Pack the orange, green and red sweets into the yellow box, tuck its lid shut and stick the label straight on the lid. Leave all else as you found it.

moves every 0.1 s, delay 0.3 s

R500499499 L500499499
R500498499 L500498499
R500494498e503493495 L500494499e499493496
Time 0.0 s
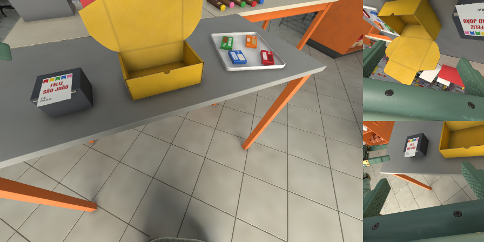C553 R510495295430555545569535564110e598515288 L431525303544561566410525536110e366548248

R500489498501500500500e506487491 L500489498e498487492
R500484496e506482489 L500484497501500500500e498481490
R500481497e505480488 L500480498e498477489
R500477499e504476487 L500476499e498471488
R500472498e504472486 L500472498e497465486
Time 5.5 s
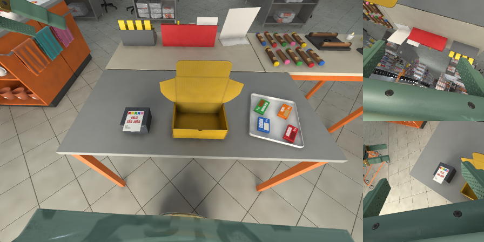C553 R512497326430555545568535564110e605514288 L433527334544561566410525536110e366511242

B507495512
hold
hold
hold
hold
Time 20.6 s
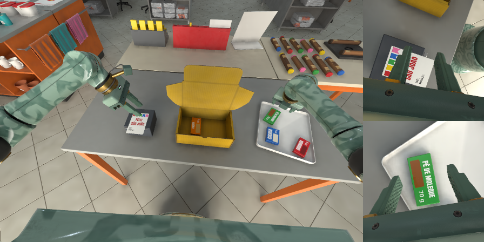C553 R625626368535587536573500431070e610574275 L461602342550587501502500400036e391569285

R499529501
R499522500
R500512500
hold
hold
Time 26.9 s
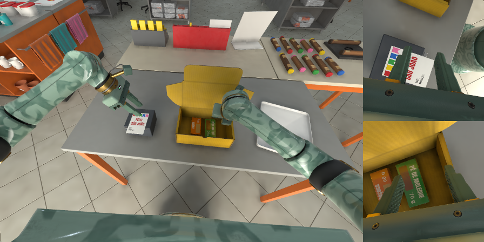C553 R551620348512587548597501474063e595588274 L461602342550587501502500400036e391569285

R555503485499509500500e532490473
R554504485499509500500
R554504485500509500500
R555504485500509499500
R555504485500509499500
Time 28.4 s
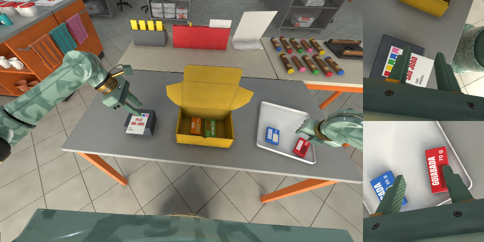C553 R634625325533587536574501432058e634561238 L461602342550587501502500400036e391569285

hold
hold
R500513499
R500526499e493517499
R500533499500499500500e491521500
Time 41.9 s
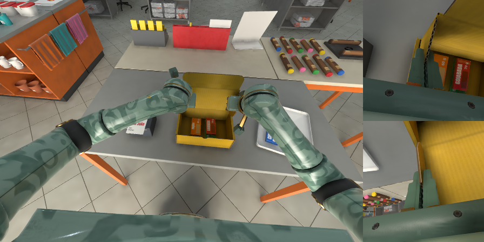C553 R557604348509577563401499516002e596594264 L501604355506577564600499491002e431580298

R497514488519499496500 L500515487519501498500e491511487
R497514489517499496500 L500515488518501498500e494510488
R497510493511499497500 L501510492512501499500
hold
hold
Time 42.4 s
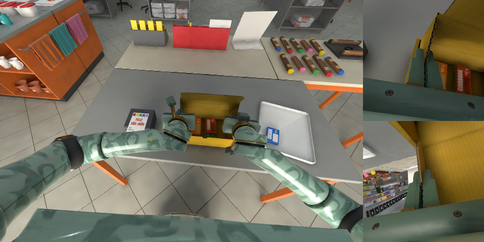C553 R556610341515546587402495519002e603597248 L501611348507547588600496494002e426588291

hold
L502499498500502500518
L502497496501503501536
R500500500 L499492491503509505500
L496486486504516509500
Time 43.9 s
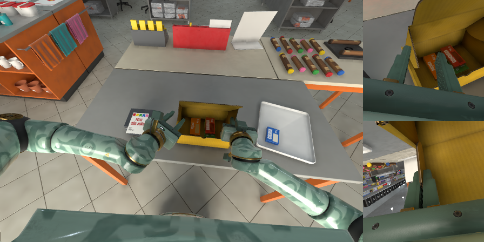C553 R555613339515538591402496518002e604597245 L499600333549533581577527442038e402566295

L505482484505522511500e490461503
L505482484506521511500e494459504
L507482486506521511500e499457505
L510482489505521511500e503455506
L516480496505521510500e514451509
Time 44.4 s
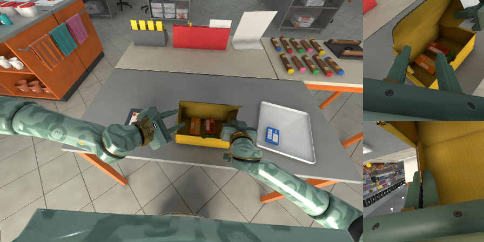C553 R555613339515538591402496518002e604597245 L500592326568537564547545424038e394547297

L522480505505519510500
L528482515504515508500
L531487521502511506500
L530497521501506503500
L527509517500503502500
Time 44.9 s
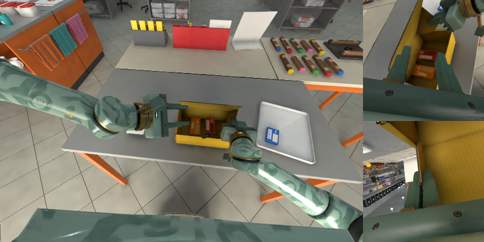C553 R555613340515538591402496518002e605597245 L508582321580547538503560420038e399524302

L526516513
L524516510500500500462
L515510506
L505504502
hold
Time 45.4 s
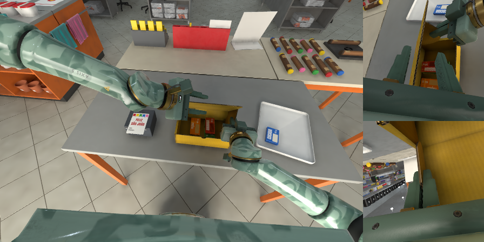C553 R555614340515538591402496518002e604597245 L523583331580552529490561421038e417518309

hold
hold
R499498499500500500518 L500502497499500500500
R499495497
R498486486
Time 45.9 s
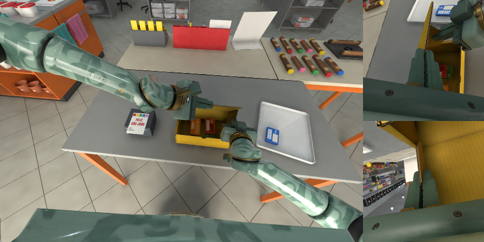C553 R555614340515538591402496518002e604597245 L527585333581551531491562422002e420521310

R499479477500500499500 L500501499
R502477476498498496500
R508480483495495491500e516491499
R517488494491489483500e528478509
R526494504487485476500e537466514 L500501499500500500500
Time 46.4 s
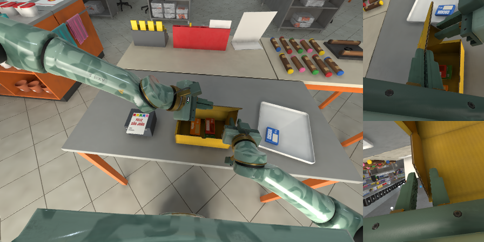C553 R555607333515538591402497517020e605597242 L527585333581551530491562422002e420521311

R532497510485482473500 L500502498503501499500
R532498512484481472540 L500503497506502499500
R529500514484479472500 L500504496510502498500
R524501518484478472500 L500505495514502498500e494522501
R518502523485477474500 L499506494517501497500
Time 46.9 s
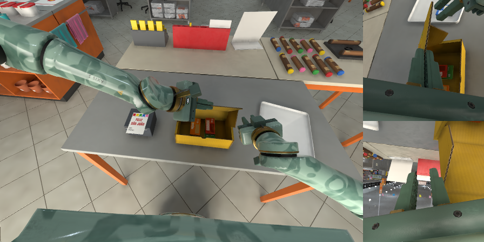C553 R566602333510552585406534491020e619584246 L527585332581550532491564424002e420521311

R511504527485475475500 L500506495519500497500
R505505530485473476500 L499506496520500497500
R500507533485472477500 L499506496521500497500
R496508534486471479500 L500507496521500497500e498532496
R493508532486470480500 L500507497520500497500e500530495
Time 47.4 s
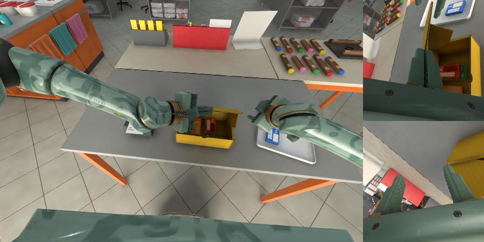C553 R576603344506570571444562444060e627568255 L527587329583537542492583444002e417533311

R491508529487469481500 L500507497520500497500e501529494
R487509525487468482500 L500508498521500497500e502528494
R483509521488468483500 L500508499521500497500e503526494
R480509518488467484500 L500508500520500497500e504525494
R477510515488466486500 L500508500520500497500e505522495
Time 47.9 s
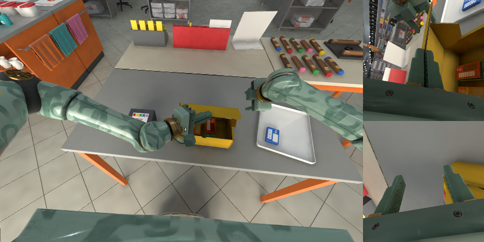C553 R573608361501585553505553415060e618564273 L526592328584516551496597476002e416550308

R473510511488465488500 L500508500521500497500e507520495
R470510508488465490500 L500508501520500497500e509519495
R468511505488465490500 L500507502520500497500e510517495
R467511504488465491500 L500508503520499497500e511517496
R468511503489465492500 L500507503520499497500
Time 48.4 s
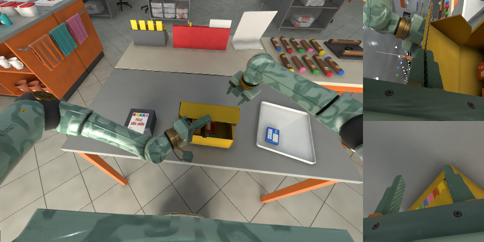C553 R561613369498595532565526429060e603561289 L526596328585492552502599512002e419562306

R472517502490468493500 L500507504520500497500
R477522501491474493500 L500506504519500498500
R485527497495484495500 L500504502512500499500
R494528495498493498500
R500519496
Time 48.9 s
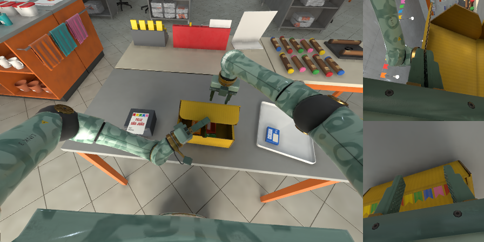C553 R546621372499599510597504477060e579560300 L527600330584470546507589546002e424570303

L501499500501500500500
R500500500 L500500500
hold
hold
R500500497500501500500 L500499499
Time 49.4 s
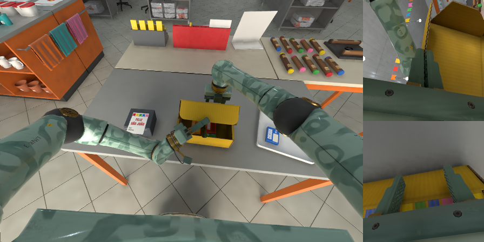C553 R543630371501600507599500487060e569562301 L527601331583466544507585552002e426572302

R500500495501502500500 L500500500500500500510
R500500496502502500500 L501503504499500500500
R501499497504501499500 L501507508496501501500
R500499499504500499500 L501507506490501502500
R500499499503500500500 L500507503485501503514
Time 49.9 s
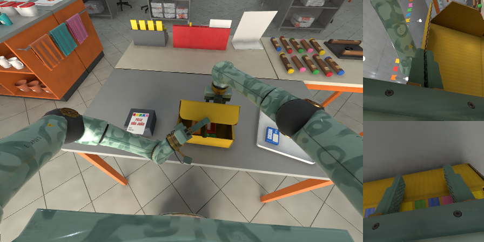C553 R543630370501600507599500485060e571563300 L527601331584467544507585551002e427572302

R499499500503500500500 L500510502481500504500e494490504
R500499500504499500500 L500510502480500503505
R501499500505499499500 L500511500480500503500
R501499501506500499500 L499511499480500504507
R500499501506500499500 L499511498480500504500
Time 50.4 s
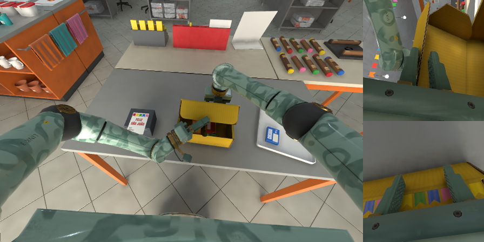C553 R543630369502599514599500484060e576565299 L527605333585480548505595531022e426570303

R500499500506500500500 L499511498480500504504
R499499500505500500500 L499510498480499503500e497489504
R500499500505500499500 L499508498481499503504
R500499500506499499500 L499509497481500504500
R500499500507499499500 L499509497480500504500
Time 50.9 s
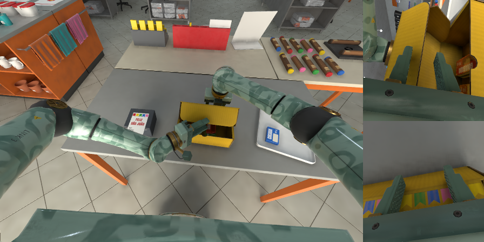C553 R543629370503597524599500484060e580566297 L527610332586502551500600496034e422567304

R500499501509500499500 L499509496480500503500
R500499501510500499500 L499510495481500503504
R500499501512500498500 L499511493481500503500e502488505
R500498501514500498500 L498513492481500504500
R500498500516499498500 L499515491481500504500
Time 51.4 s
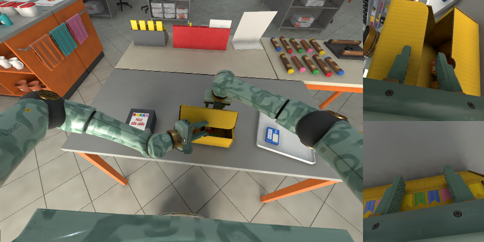C553 R543629370505593535599500484060e584567295 L527615330585524547494593463043e421561307

R500498500517499497500 L498517491483499503500
R500498500518499497500 L498518492486499502500
R500497501519500497500 L499518493489500502503
R500498500513500498500 L499511496
hold
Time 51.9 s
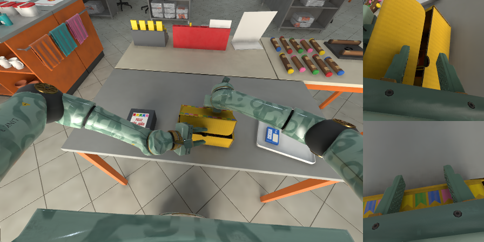C553 R543627371509581557599500484060e590571291 L526623326583542536490576436042e422557308

L500503502
hold
hold
hold
R501505499494501501500
R503506499487502502500 L500501502499500501504
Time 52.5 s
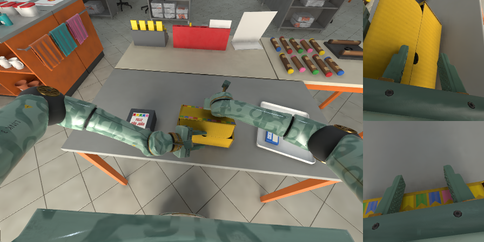C553 R543626371511573567599500484060e592573289 L526626324583545533489571431045e422559308

R503504501486501502500 L500493505
R501502501488500502500 L500483508499501500505e500481506
R500502499491500501500 L501481512
R500501498494500501500 L501487514
L502492511
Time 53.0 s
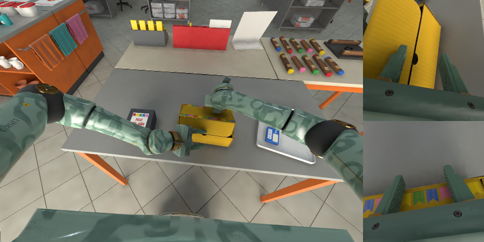C553 R544628371509584554599500483060e590571291 L526624325583545532488571430053e422558308

L501496506501500500500
hold
hold
R500501500505501499500 L500499504501501500500
R501500500509502498500 L500501506501502500500
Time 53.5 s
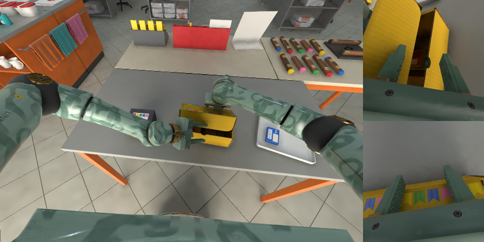C553 R544628371508588547598500483060e588569293 L526620328583546531487570430053e422552310

R501500500513501497500 L499507503
R500501499515501497500 L499512499
R500501499516500497500 L499515497
R500500500516500497500 L499515497
R500501499511500498500 L499510499
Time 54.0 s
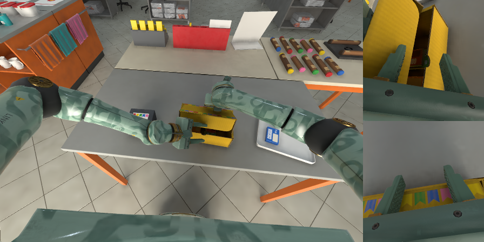C553 R544627372511582556598500481060e590570292 L526623329584546529485570430053e421554309

hold
hold
hold
R501502501503500499500 L496494488501499500500
R502501503505501499500 L490489475503497500500e493489502
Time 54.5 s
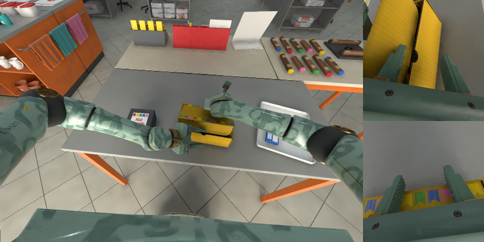C553 R545626372514572568598500480060e592574289 L525628327584546529486570430053e421560307

R502500503508501498500 L482489474507494501500
R501498502511501497500 L475493481511491501500
R501498501514500497500 L468496490513489502500e472516483
R500497500516500497500 L462499495513488502500
R500497499515500497500 L458501500514488502500
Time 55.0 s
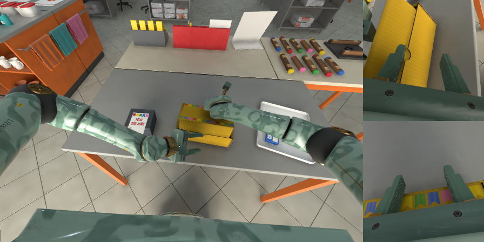C553 R545626372515567572598500479060e591574288 L520624319582545537489575434054e418557307

R500497499514500497500 L456501503514488502476
R500498499513500497500 L455502505514488502500e468517469
R500498499513499497500 L453503505514487502500
R500498499513499497500 L452504506514487502500
R500498499511500497500 L452504507514488502500
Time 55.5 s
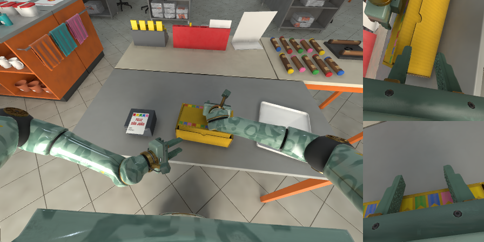C553 R545625373519548586598500479060e591579285 L499624318569536563497588453029e403565297

R500499499507500498500 L452503507514488502500e482506477
L452503507514487502500e486505480
L452504507514487503500e488506480
L452503507514488503500e490506480
L455503505513488502500e492507482
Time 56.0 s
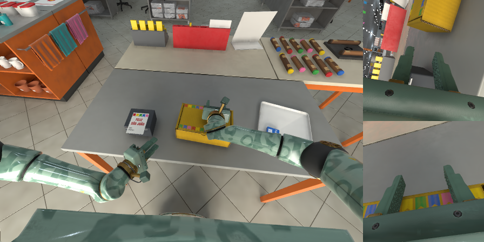C553 R545623372520533592598500479060e590582283 L473626321552520583502597476030e389570282

L461502504512490502500e495507485
L476502502507494501500
hold
L500500501500499500500
hold
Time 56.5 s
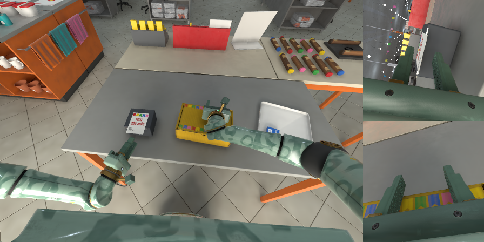C553 R545623372520533592598499479060e590582283 L451628324534501594500600499030e384573272

R500500500500500500495 L501500502
R500493499493500502500e505491505 L502499511
R499485498486500503495e509484508 L503499521
R496481496483500504500e507483510 L504499525
R491484493481500504495 L503500522500500500495
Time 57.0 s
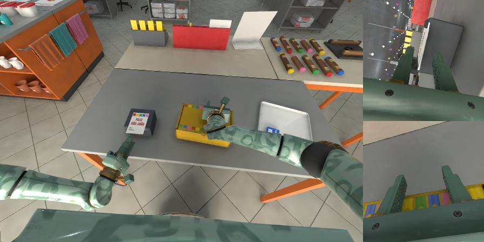C553 R545624372520535592598499479055e590582283 L450628325533500594500600500030e384574272

R487485491481500504500 L501500513
R485486490481500504495 L500499504500500500495
R483488488480500504500
R482488487480500504495 L500499499500500500495
R482489487480500504500
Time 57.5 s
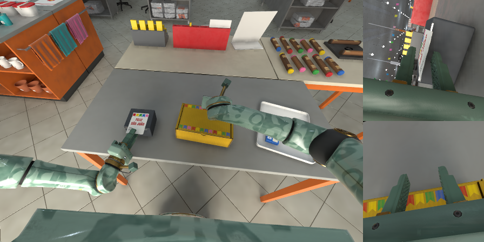C553 R541615369516563576598500479040e592575287 L451628335533500594500600500019e387573276

R483489488482500503495 L500500500500500500495
R489493491488500502500
R496497496495500501495 L500500499500500500497
hold
R501499500500500500495 L500500499500500500497
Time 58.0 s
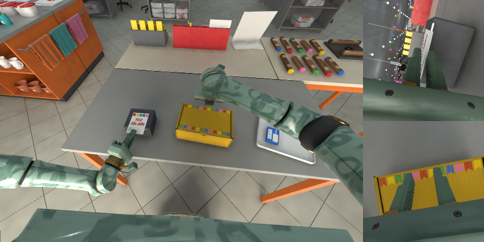C553 R533610363511584553598500480030e586570293 L451628335533500594500600500009e386573276

L500500500
R500500500500500500495
L500499500
R500500500501500500495
hold
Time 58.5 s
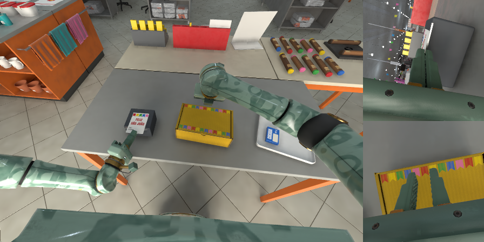C553 R531609362510587549598500480015e585569294 L451628335533500594500600500000e386573276

R500500499500500500497
hold
R500499500500500500497
R500499500
hold
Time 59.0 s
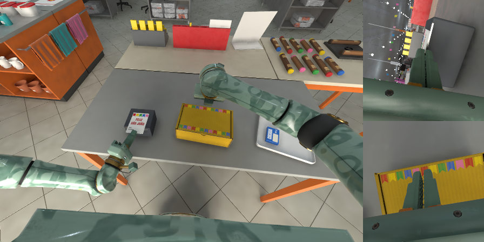C553 R531609362510586549598500480004e585569294 L451628335533500594500600500000e386573276

hold
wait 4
L500485496
L500470492
L501461489500500500500e484479495
L505461490e487480497
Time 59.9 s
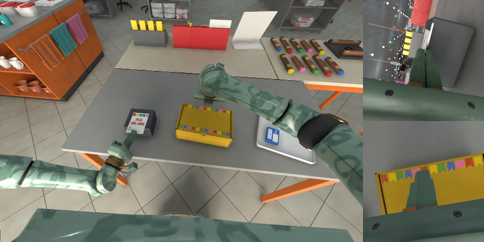C553 R531609362510586549598500480000e585569294 L451628335533500594500600500000e386573276

L517469494499501500500e496489503
L530478498499502500500
L544487502499502500500
L553494505498502500500e530519525
L558500506498503500500e538522527
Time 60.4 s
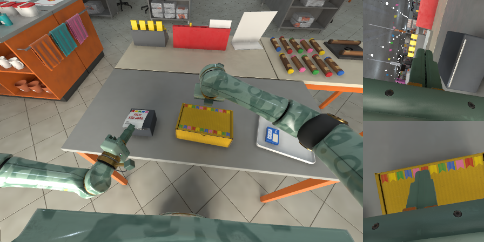C553 R531609363510586549598500480000e585569294 L456610330533502594500600498000e380565274

L558503507498503500500e542522525
L557505508498502500500e544522522
L557505508498502501500e546519520
L557506508498502501500e548517517
L557506508498502500500e549514514
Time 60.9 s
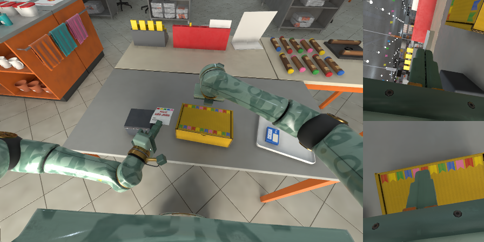C553 R531609362510586549598500480000e585569294 L484609333537505593499600495000e396574286

L557507508498502500500e549512511
L556507508498503501500e549509509
L548510506498502501500e543506505
L537513505498502500500e535505502
L522519502e524506498
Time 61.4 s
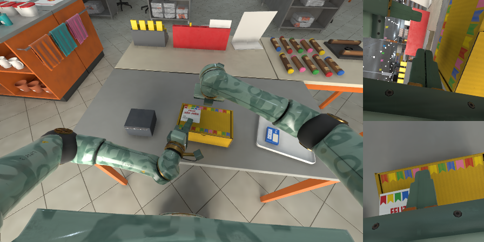C553 R531609362510586549598500480000e585569294 L514612338540508591498600492000e422583294

L509523501e514506496
L502516500
L499506500
hold
hold
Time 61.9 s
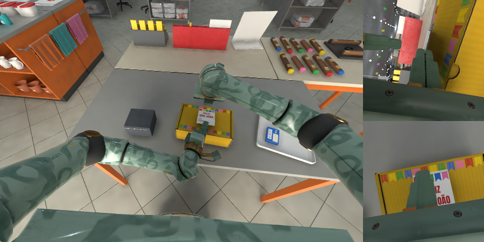C553 R531609362510586549598500480000e585569294 L528621340542510590498599490000e438586294

R500514500
R501527501
R501532501
R500527501
R499523499
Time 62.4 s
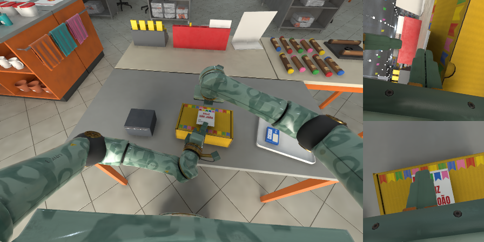C553 R531613363510587549598500480000e585570294 L528621340542510590498599490000e439586294

R499518499
R500511499
R501505500500501500500 L500500499500500500512
R501504500
L500499498
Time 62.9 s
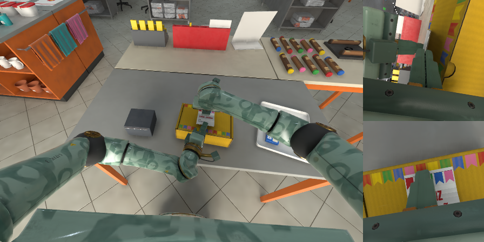C553 R531625363510586549598500480000e583575292 L528621340542510590498599490000e439586294

hold
L500499498
L497499485
R501502499 L493498471
R500495499 L490495469
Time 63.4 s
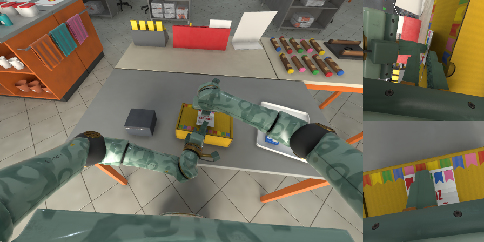C553 R531625363511586550598500479000e582575292 L528621340542510590498599490012e439587294

R500488495 L487492477
R497488483 L478485490e477495501
R494496471 L468480500499500500500e467486506
R494508476 L457481508496500501500e457479507
R497515489500500500500 L451485511494500501500e451474505
